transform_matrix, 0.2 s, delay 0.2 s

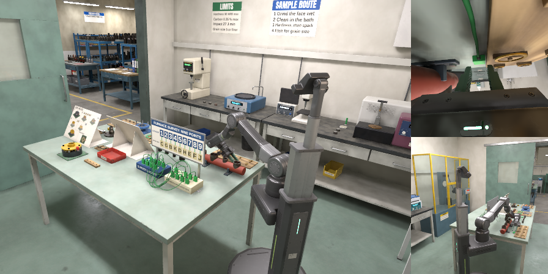R 553 117 35, -61 -55 -57, 67 -74 0, 31. Base. Camera -1220 689 948, 92 -17 -36, -17 -99 4
matrix: 0.427 0.668 -0.610 0.553 0.382 -0.744 -0.548 0.117 -0.820 0.001 -0.573 0.035; gripper: 0.031
base: 0.000 0.000 0.000

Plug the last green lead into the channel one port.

matrix: 0.429 0.668 -0.608 0.542 0.383 -0.744 -0.547 0.120 -0.818 0.002 -0.575 0.027
